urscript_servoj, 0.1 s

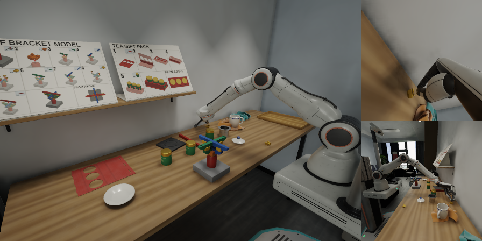R joints -9 54 77 -114 53 73, 877 -63 50, 20 -67 -72, 93 -10 35, 0, tips 21 58 176, 23 73 178, 9 64 89, -15 61 80, -31 59 72. Torso joints 478. Base. Camera -115 841 536, 79 -52 -34, -55 -83 -1
servoj([-0.1644, 0.9354, 1.3517, -1.9960, 0.9283, 1.2726])
rq_move(255)
set_thumb([0.021, 0.058, 0.176])
set_index([0.023, 0.073, 0.178])
set_middle([0.009, 0.064, 0.089])
set_ring([-0.015, 0.061, 0.080])
set_little([-0.031, 0.059, 0.072])
set_torso([0.478])
set_base([0.000, 0.000, 0.0000])

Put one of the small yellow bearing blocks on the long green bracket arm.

servoj([-0.1648, 0.9362, 1.3477, -1.9852, 0.9285, 1.2664])
set_thumb([0.023, 0.075, 0.171])
set_index([0.026, 0.056, 0.171])
set_ring([-0.015, 0.061, 0.079])
set_little([-0.030, 0.058, 0.073])
set_base([0.000, 0.000, -0.0002])
